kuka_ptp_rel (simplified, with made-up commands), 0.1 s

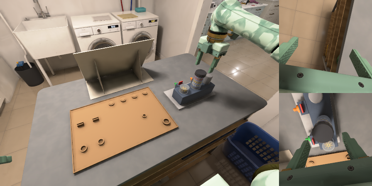R joints 98 71 -78 77 132 -126 140, 493 -526 210, -1 0 -100, -100 -1 1, 68. L joints 28 67 -26 122 80 -92 67, 476 363 80, 42 0 -91, 0 -100 0, 110. Torso joints 286. Base. Head -25 44. Camera 162 -35 525, 65 -30 -70, -42 -91 0

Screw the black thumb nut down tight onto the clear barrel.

R: PTP_REL {A1 0.36, A2 2.72, A3 0.48, A4 5.92, A5 2.82, A6 -1.42, A7 -2.18}
R: GRIP(80.3)
L: PTP_REL {A1 0.04, A2 -0.05, A3 -0.02, A4 -0.06, A5 0.01, A6 -0.03, A7 -0.03}
